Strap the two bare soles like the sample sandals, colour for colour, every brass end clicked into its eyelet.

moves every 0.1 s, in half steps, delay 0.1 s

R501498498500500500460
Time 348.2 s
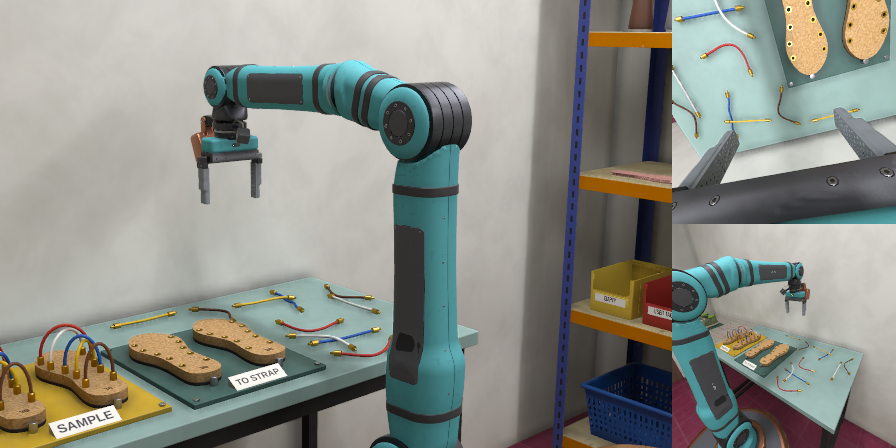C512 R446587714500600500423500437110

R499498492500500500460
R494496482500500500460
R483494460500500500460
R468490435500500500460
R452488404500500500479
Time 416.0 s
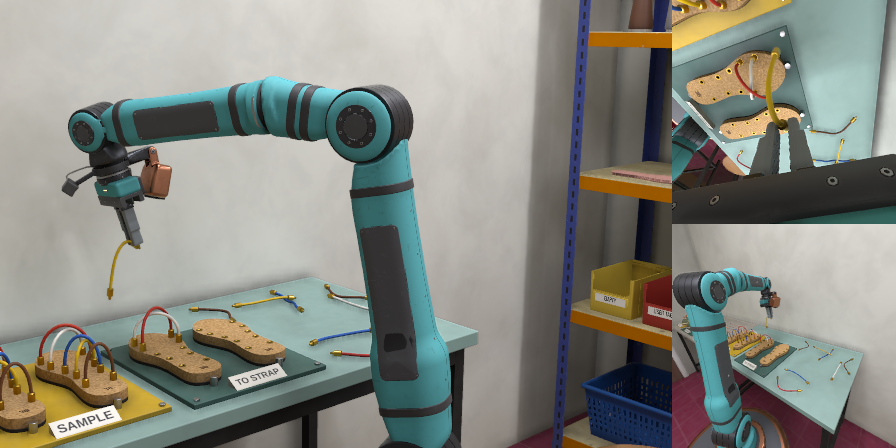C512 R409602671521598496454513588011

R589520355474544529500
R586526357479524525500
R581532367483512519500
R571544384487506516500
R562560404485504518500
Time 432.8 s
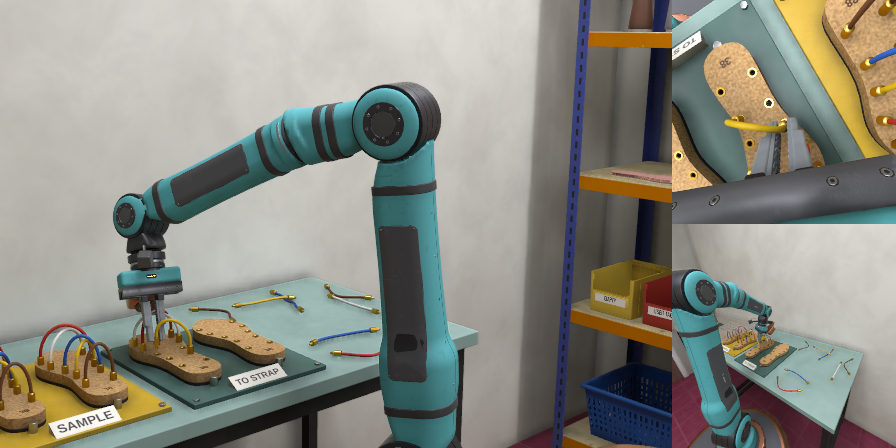C512 R420641648516593466409501459010

R503512499509500504500
R504512500
R504516500
R504518500
R503520499
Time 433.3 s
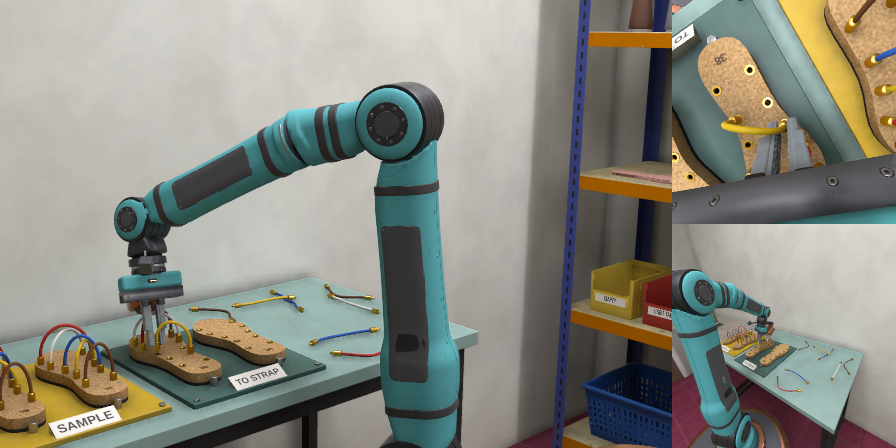C512 R420643648514594470409501459010

R503522497
R503524497
R503524497
R503524497
R503526497
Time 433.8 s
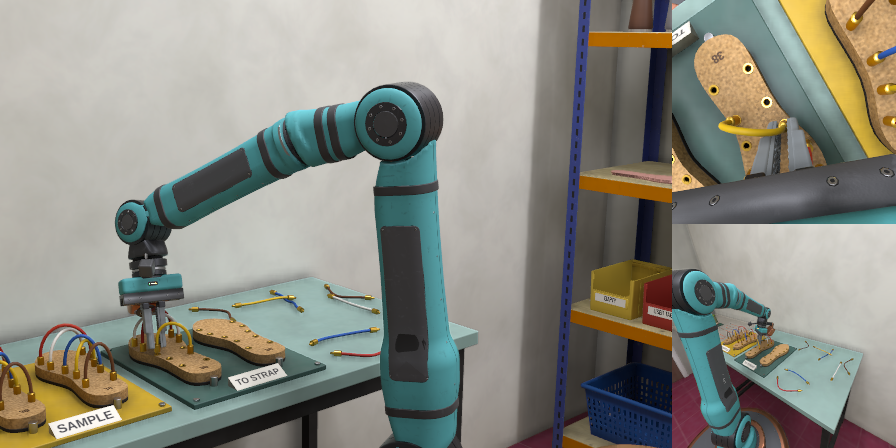C512 R420644648514594469409500459010

R503526497
R503528497
hold
R503528497
R503530497
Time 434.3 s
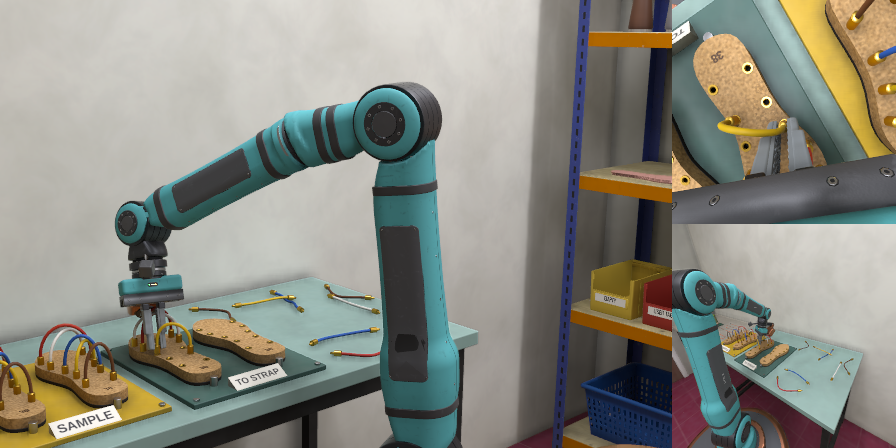C512 R420645648514594469409500459010

hold
hold
R504528495
hold
hold
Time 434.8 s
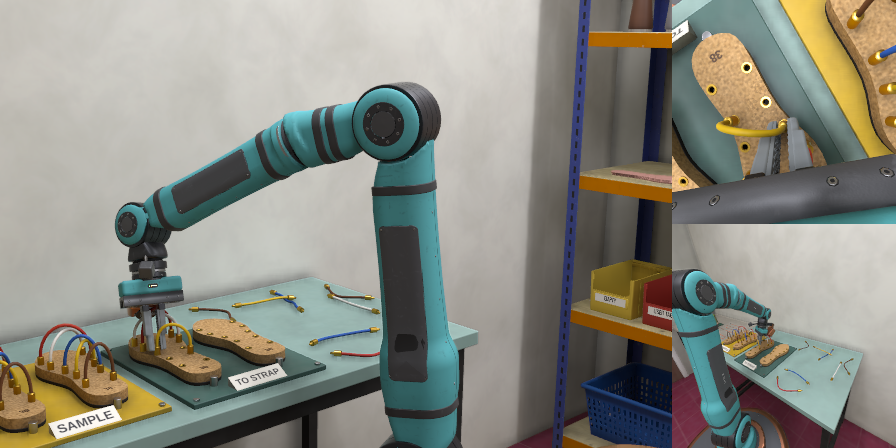C512 R420645648514594469409500459010

R503518497
R503508497
R503500499
R503494499
hold
R503494499502500501500
hold
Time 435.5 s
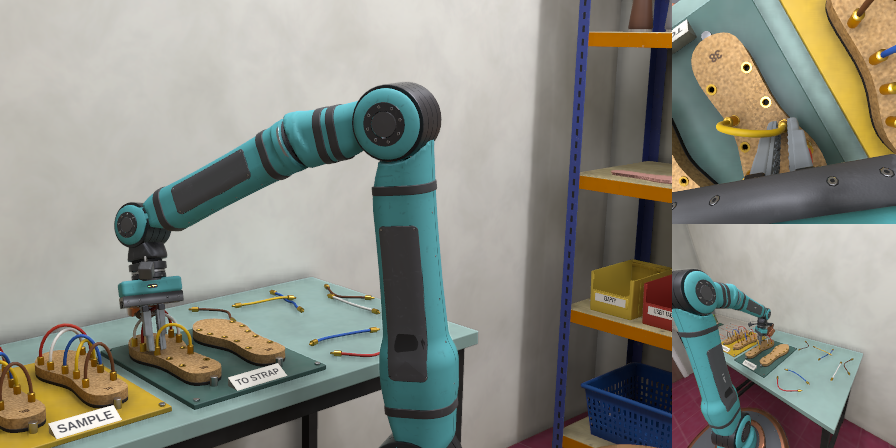C512 R420645648514594470409501459010

hold
R503494499500500500514
hold
hold
hold
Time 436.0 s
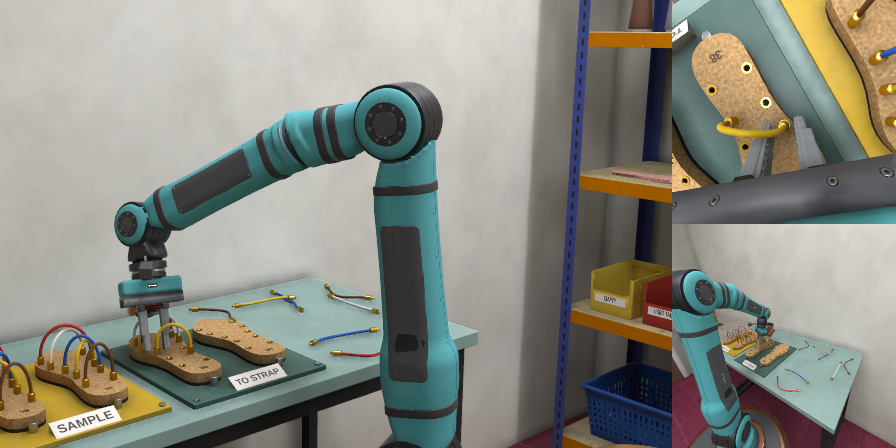C512 R420645648514594470409501459024

R502494501
R501490503500498500500
R503478508500494500500
R507466514500486500500
R531464528500472500500
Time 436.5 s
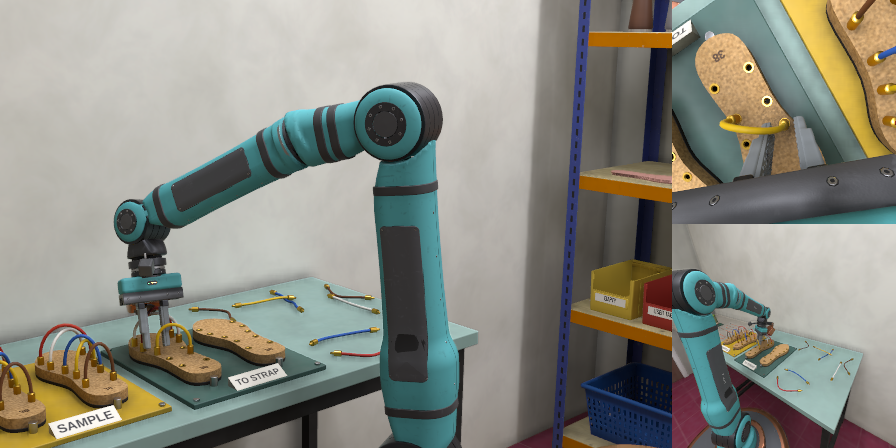C512 R420643649515594471410501457024

R573470546499454502500
R613480561500434500500
R639484572500418500500
R647488574504408505500
R641488571509404514500
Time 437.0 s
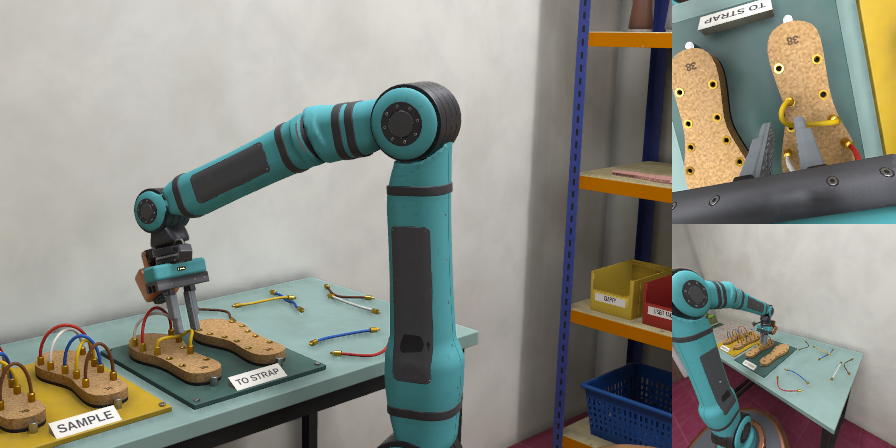C512 R441639661525595480439499421024

R633490564517406528500
R620490557520412544500
R607492551520420557500
R591492545515430565500
R580494540510440565500
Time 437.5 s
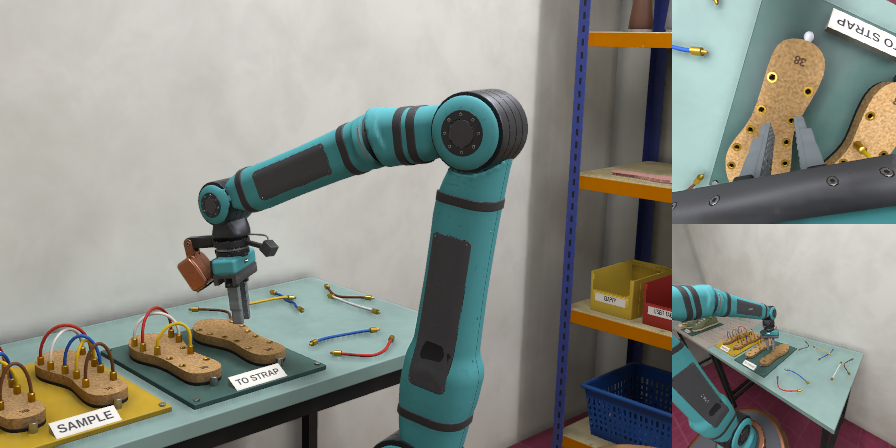C512 R460637671503600497485498401024

R568496534505450562500
R562496530502456558500
R556496528500460554500
R555496527497462554500
R553496528494464552500
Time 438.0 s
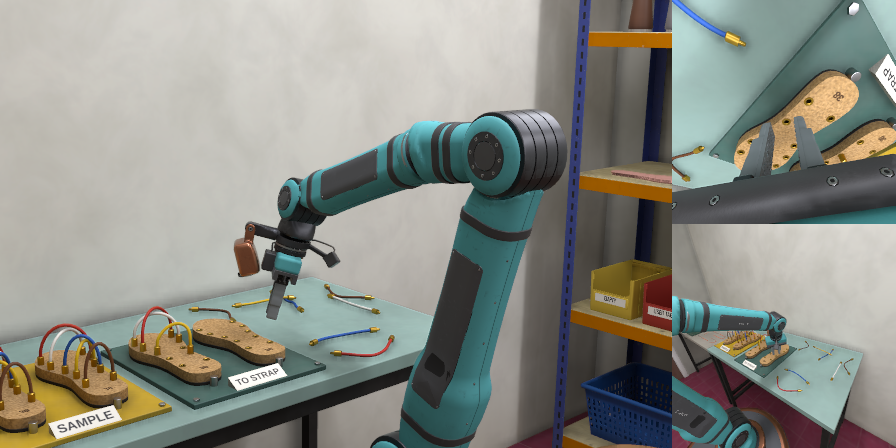C512 R472637677467594493516498401024

R554496529490464551500
R555498528488464548500
R562502533483462547500
R570508537481460548500
R574516538478460547500
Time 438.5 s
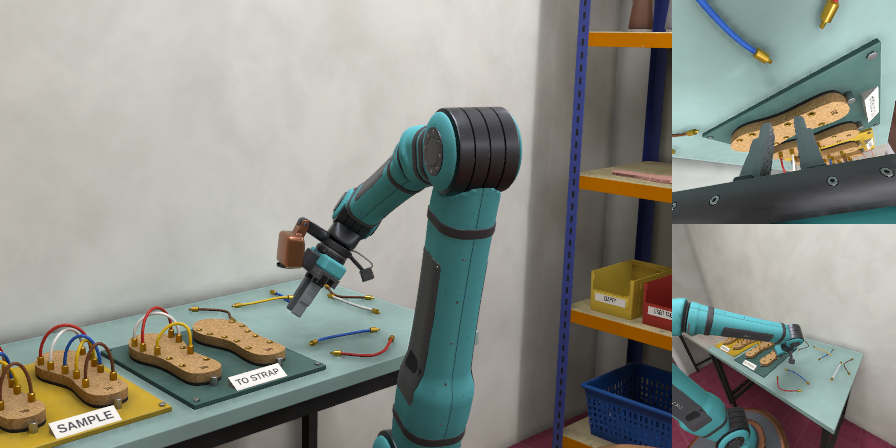C512 R484637683440575472542499409024

R561532530480462541500
R541546520485468530500
R522546510490476517500
R511536502
R506520499496492502500
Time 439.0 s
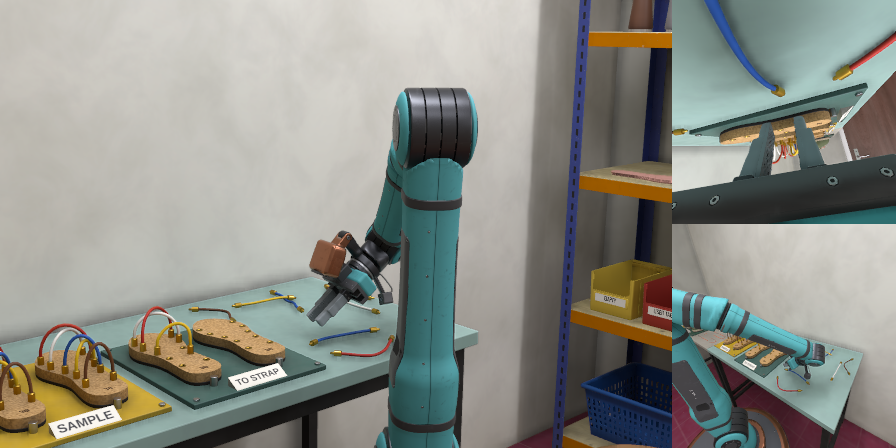C512 R491644687435562456556500417024

hold
hold
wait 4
R500498497
hold
hold
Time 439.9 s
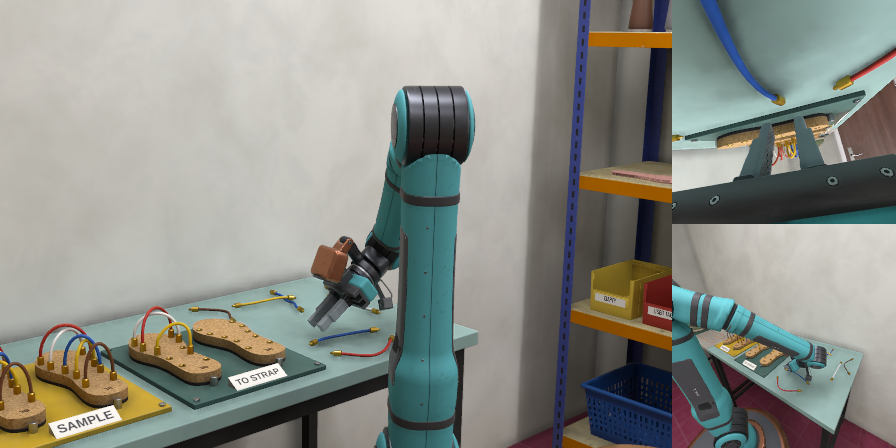C512 R491646687436561454558499418024

R498498499
hold
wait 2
R501500498500498500500
R500504497500490500500
R500512497502478501500
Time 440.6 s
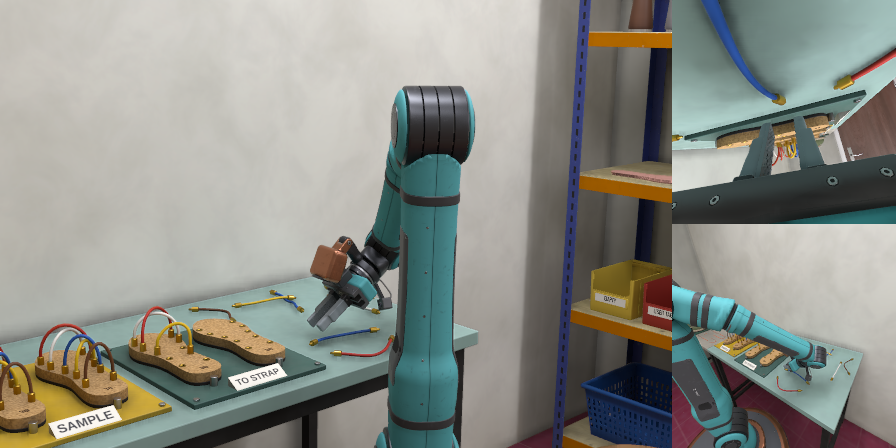C512 R491646687437561453559499420024

R498520499503452500500
R500528500503434500500
R500532500500436500500
R501532499500454500500
R500524497
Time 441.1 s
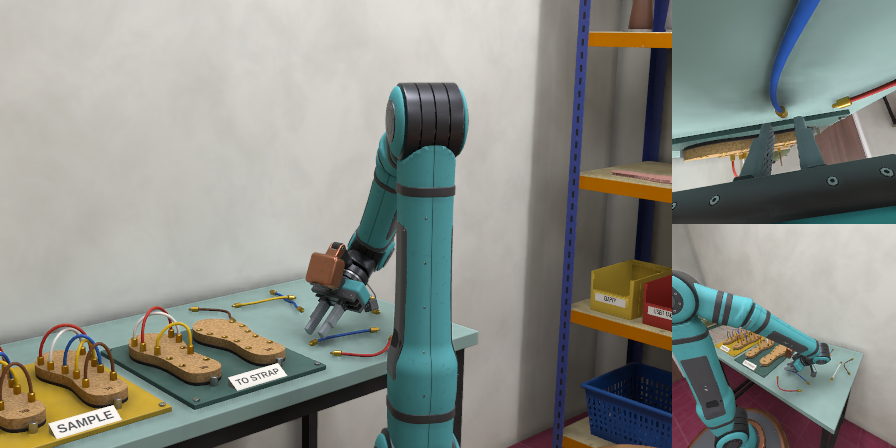C512 R491652687456562435583500444024

R500516497
hold
R501504497500500500476
R501500497
hold
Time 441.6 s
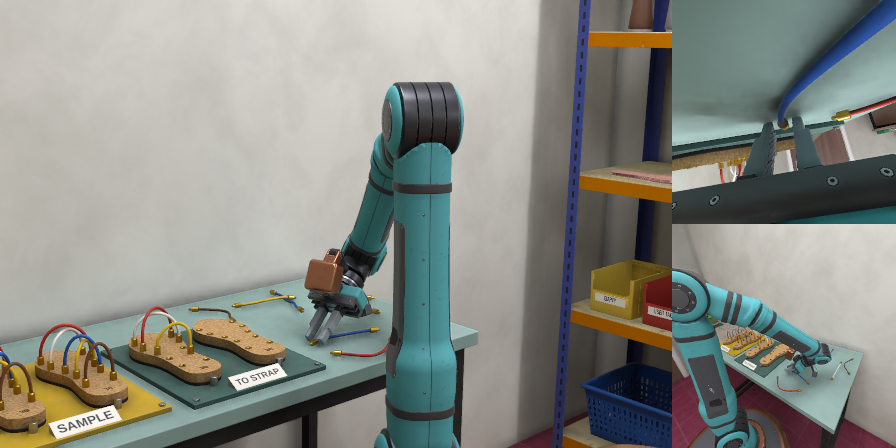C512 R491653687457562434584500446011

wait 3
R500494500
R500486500
R501472497
R501456497502498499500
R501430497505496497500
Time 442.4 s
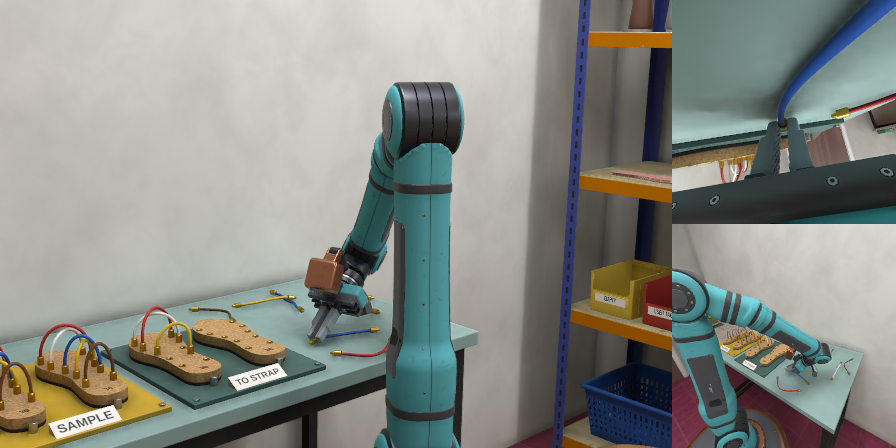C512 R491650687457562434584500446010

R499402498508492495500
R498370497515486490500
R497346495521480489500
R492330491530474484500
R485324485536470482500
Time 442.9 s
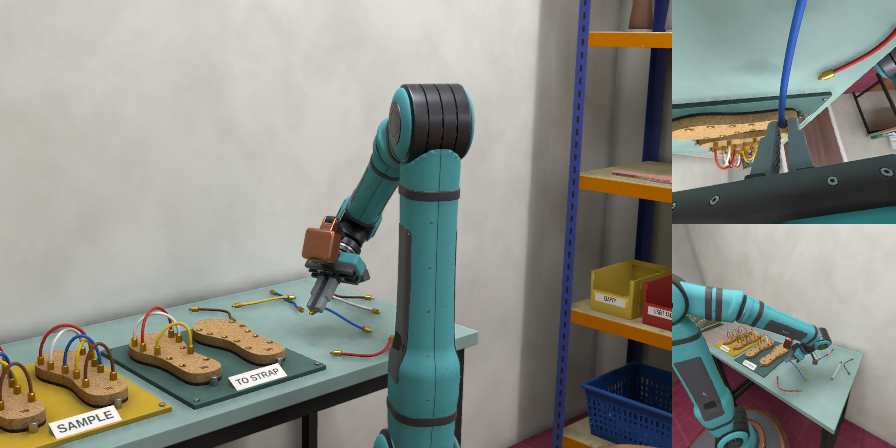C512 R490628687467571437589500454010

R466330473544468480500
R447342458549466482500
R429370445550468484500
R418398434548470487500
R411422429545474490500
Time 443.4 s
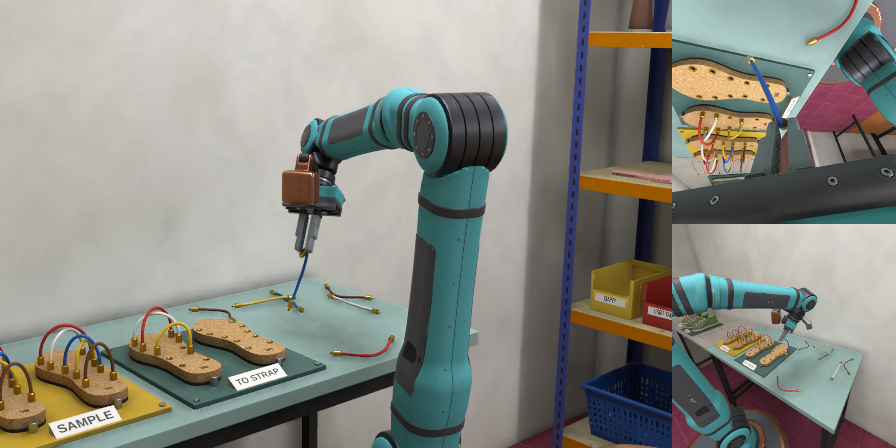C512 R481600680489590457596499474010

R408442428541476491500
R405454428539478493500
R403464426538482494500
R401472424536484498500
R400484424534488497500
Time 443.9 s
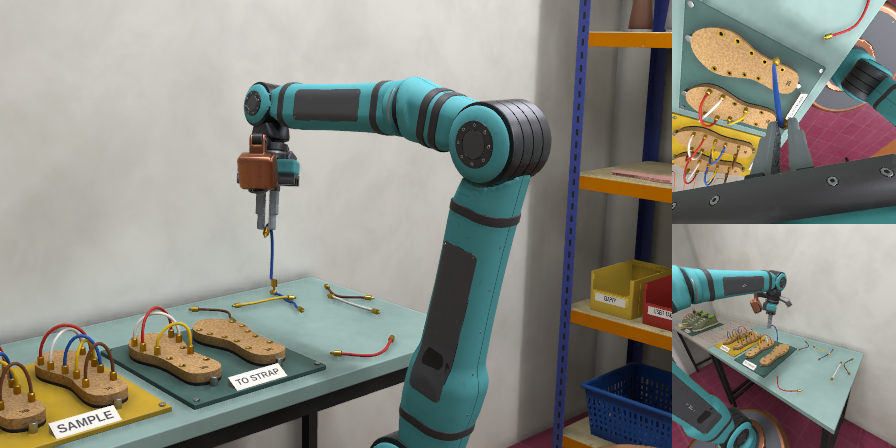C512 R465591668499598480599498486010

R404502426530492498500
R412528431528496499500
R426570443524498500500
R443608455522498500500
R461644470522500498500
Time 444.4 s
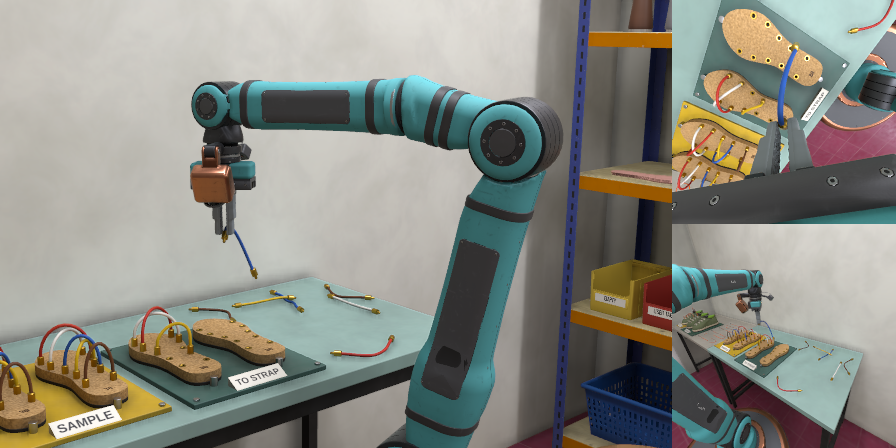C512 R447597654502600501600498490010

R474662478530500497500
R480666484548500495500
R478656482564498494500
R463632474572498495500
R444604464572496494500
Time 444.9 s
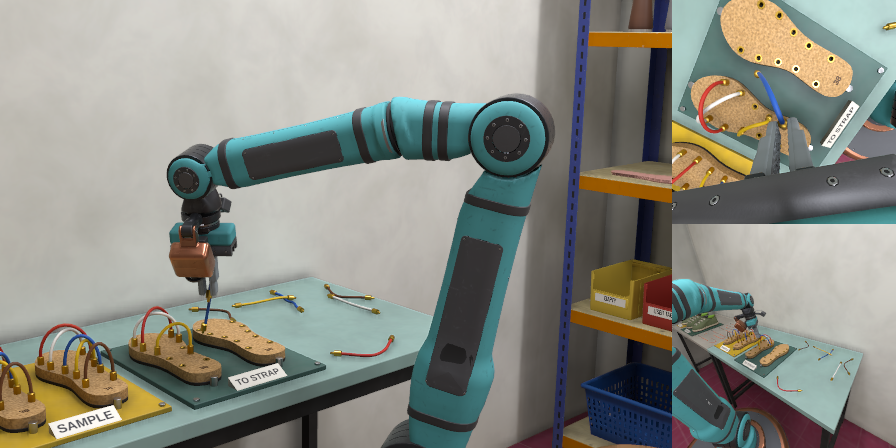C512 R443624651505596526599497489010

R433578457566496495500
R429556455552498496500
R437540458538498498500
R448526467
R463516476512500499500
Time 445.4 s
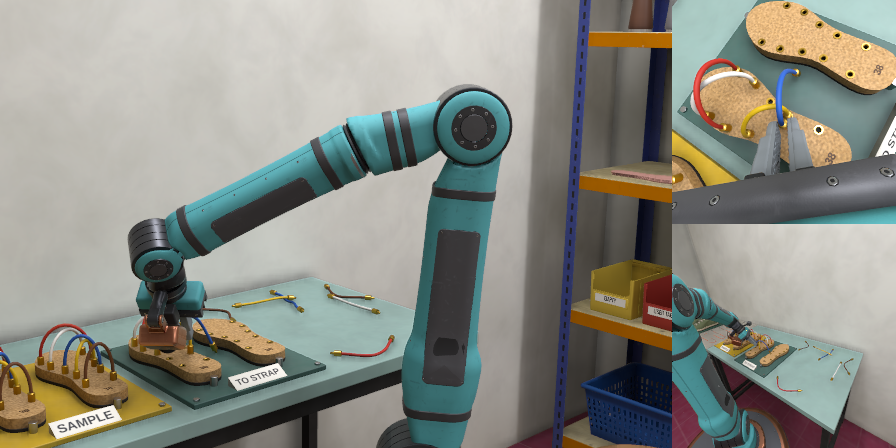C512 R431638644508580560599498490010

R476510484506500499500
R487504491
hold
hold
R502498498
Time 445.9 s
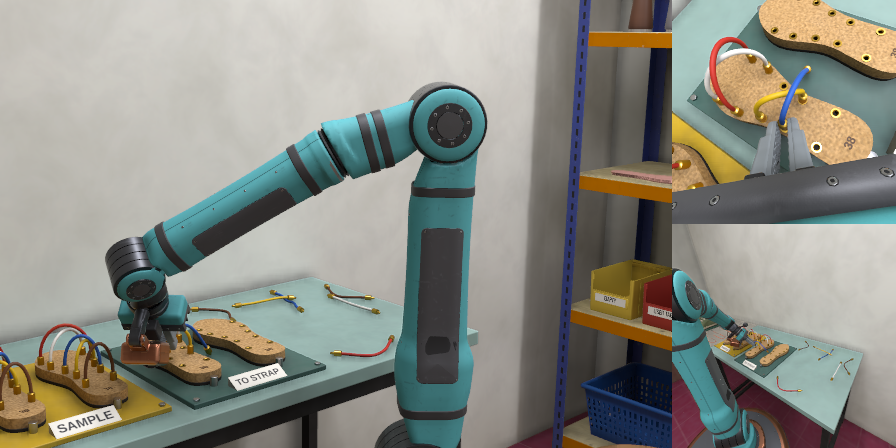C512 R426640642508577563599498490010

hold
hold
R502498500
hold
R504498502
hold
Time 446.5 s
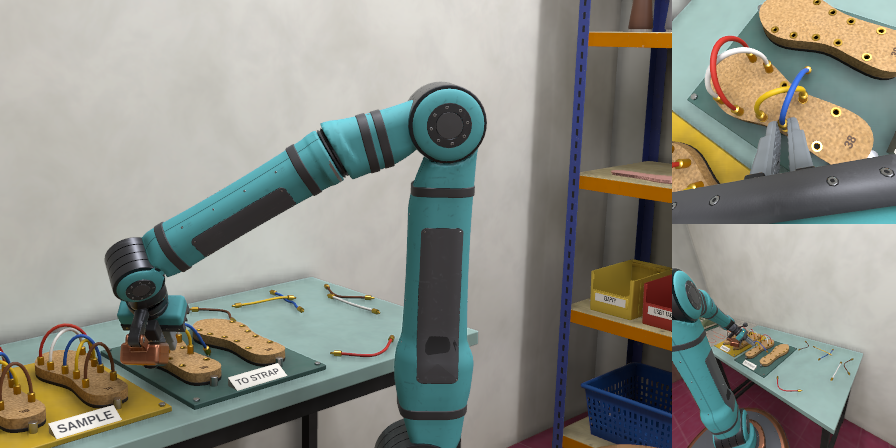C512 R426640641508577563599498490010

hold
hold
hold
R502502502
R502508502502500502500
R502512502
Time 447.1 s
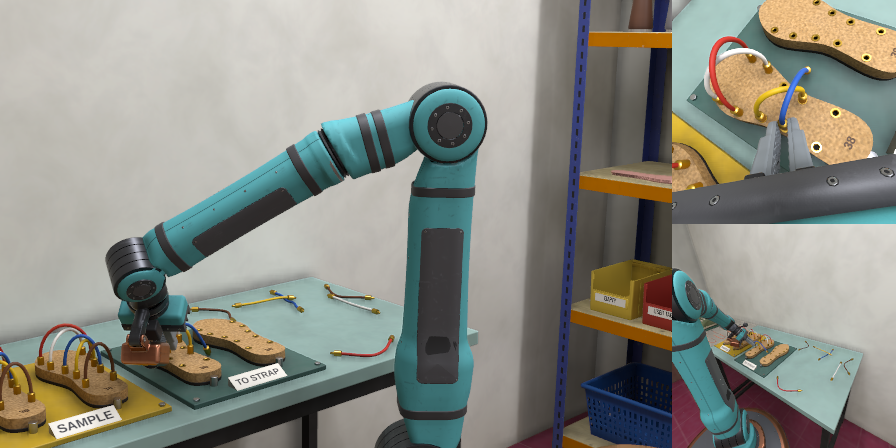C512 R426641642508577563599498490010

R502514500
R502514500
R502516500
R502518502
R502520502
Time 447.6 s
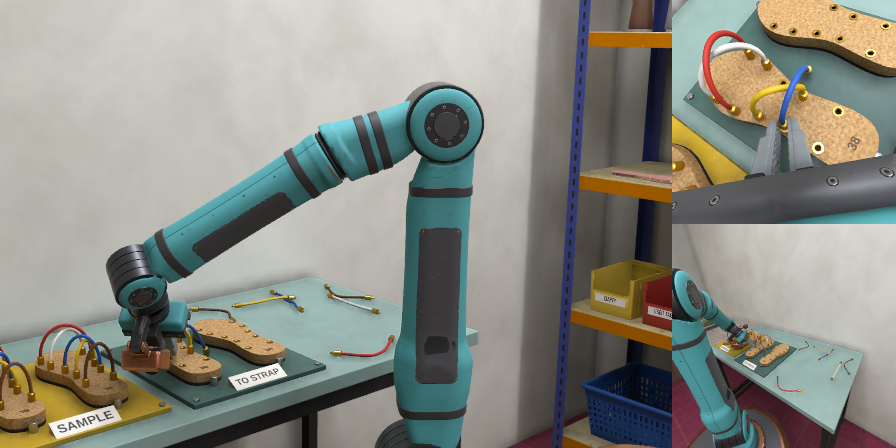C512 R426643642508577564599499490010

R502520504
R502520504
R503520506
R503522506
R503522506
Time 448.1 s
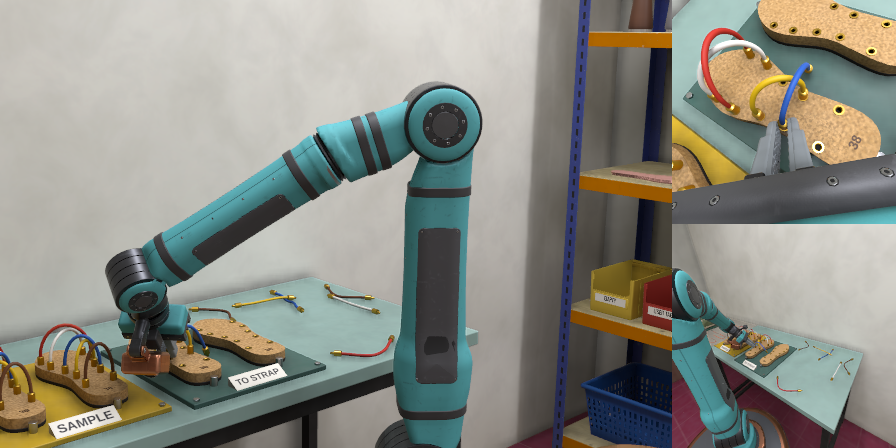C512 R426644642507576565599499490010

R503524506
R503524506
R503524506
R503526506
hold
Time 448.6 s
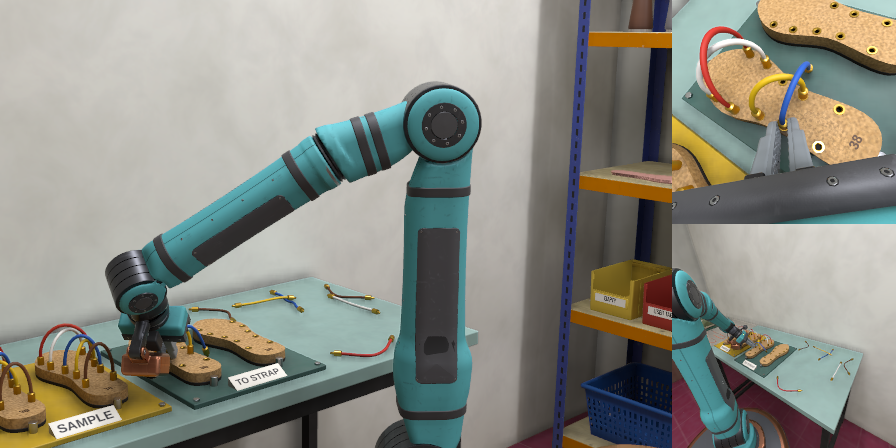C512 R426644642507576565599499490010

hold
R503524506
hold
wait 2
R503514506
R502506504
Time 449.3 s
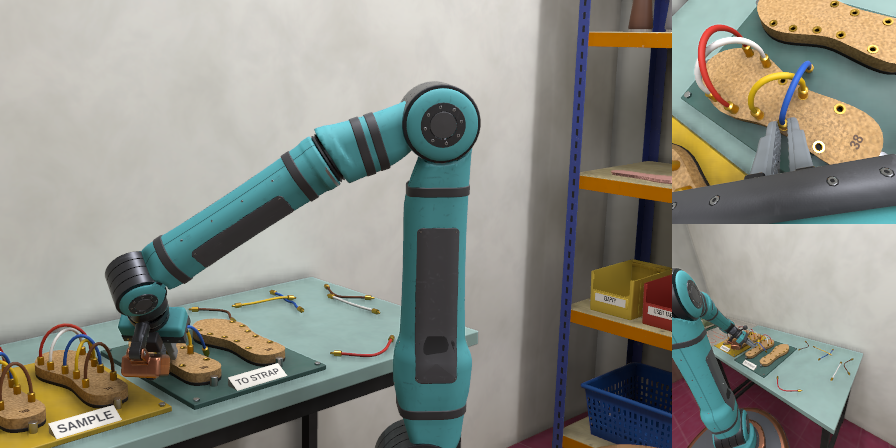C512 R426645642508576565599499490010

R502500504
R502494502
R502492502
hold
hold
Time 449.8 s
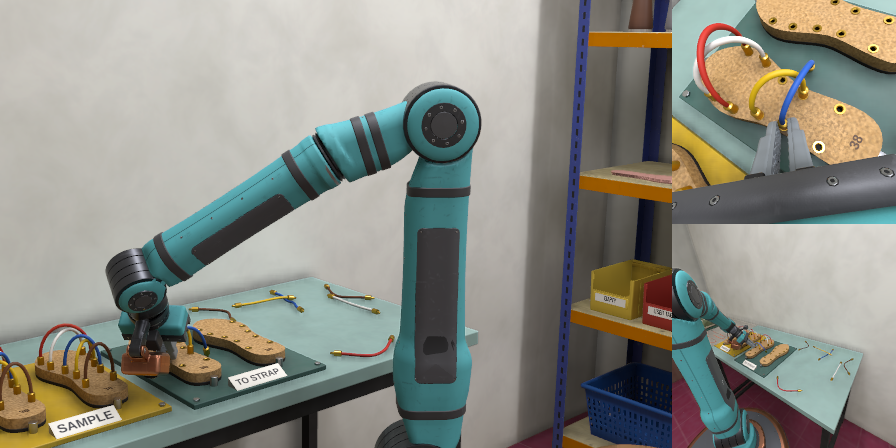C512 R426645642508577563599498490010

hold
R502492502502500500514
hold
hold
hold
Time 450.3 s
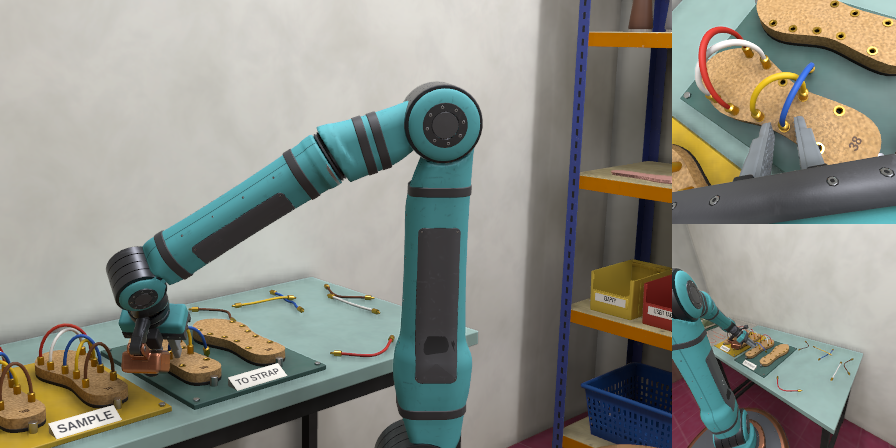C512 R426644642508577563599498490024

R502496498
R501492494498500500500
R501478488492500501500
R500458480484500504500
R500438480476514504500
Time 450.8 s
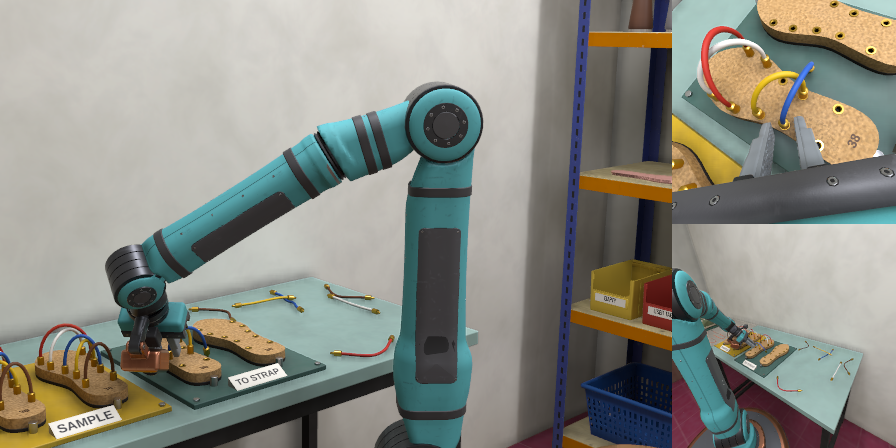C512 R426641640507580560599498490024

R503422486469540507500
R506422495465568510500
R507432505466588513500
R512448514470600514500
R516464520476606516500
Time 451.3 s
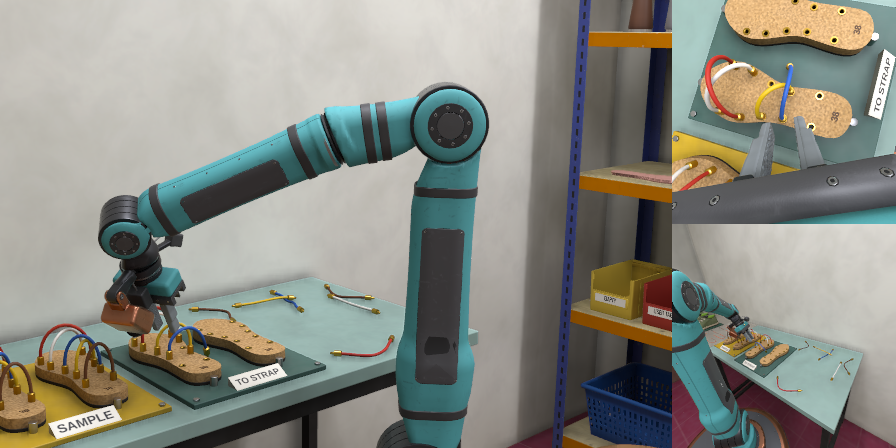C512 R427629640521590537588499452024

R519478526481608515500
R520488527485608516500
R520494528489608517500
R519498527493608520500
R519498527496610520500
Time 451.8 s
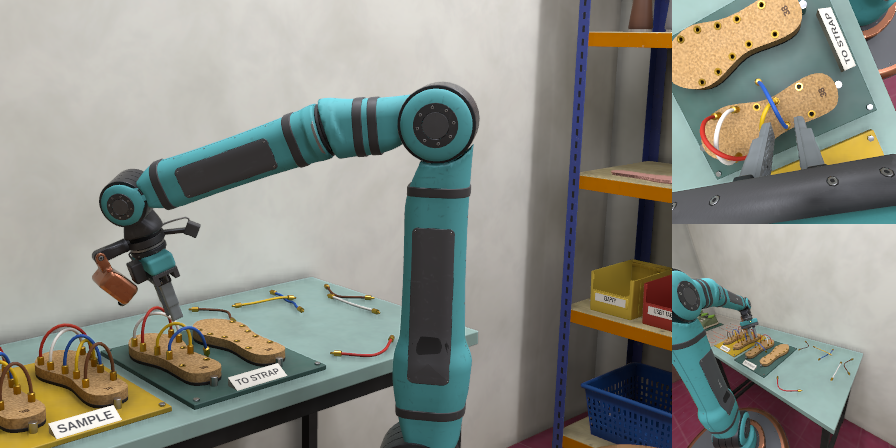C512 R430627645527596509536499407024

R520500527498610521500
R519500527500610520500
R518502527503608518500
R520502527505608518500
R518504527510608516500
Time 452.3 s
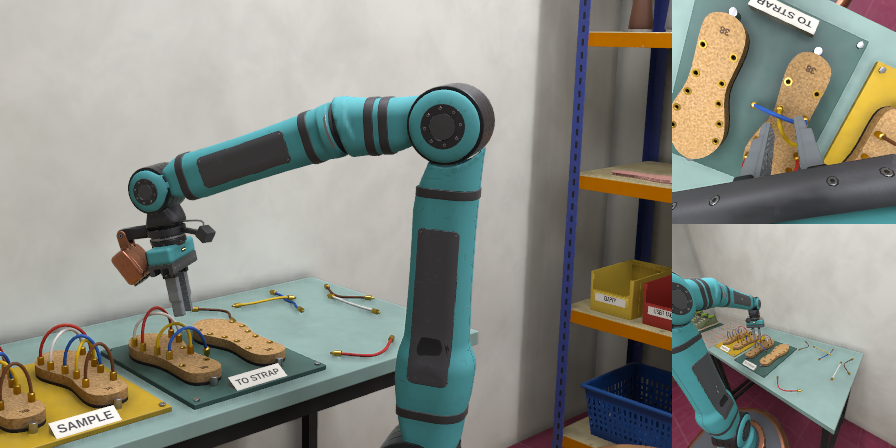C512 R433628650515599493466499406024

R518502525513610517500
R519504526515610515500
R519504526515610514500
R520504528517610511500
R520508527518610509500
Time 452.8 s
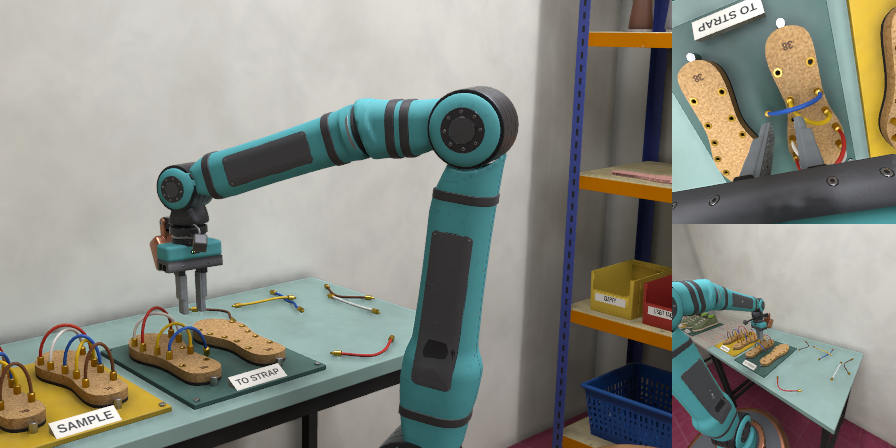C512 R437629655500600497409499459024

R520508529519610506500
R519516528520608503500
R519524525523608499500
R515536519522600498500
R509544511522588494500
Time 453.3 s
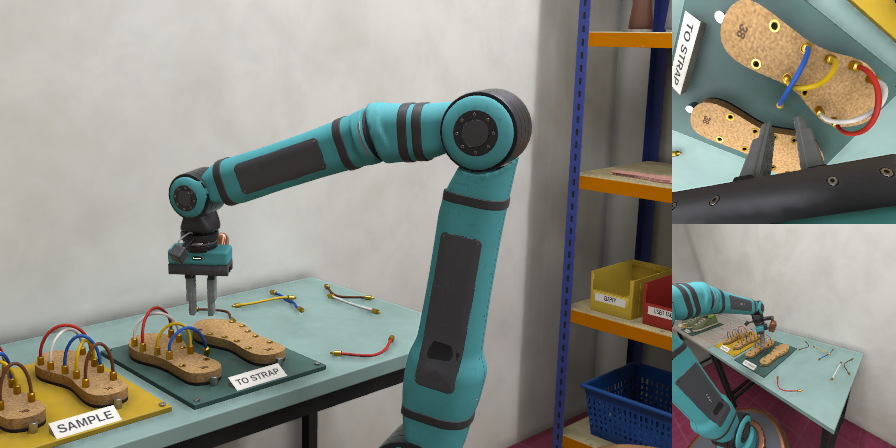C512 R440633660502599511404499527024

R506544507517566494500
R504536505513542496500
R503524503507522497500
hold
hold
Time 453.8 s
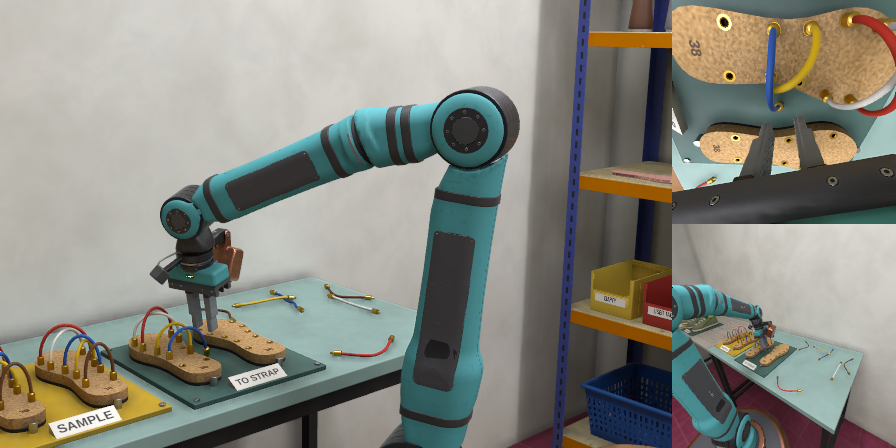C512 R440639661508598516413499549024

hold
hold
R504506495496496505500
R504516491488490511500
R506532490473478522500
R502544492462470530500
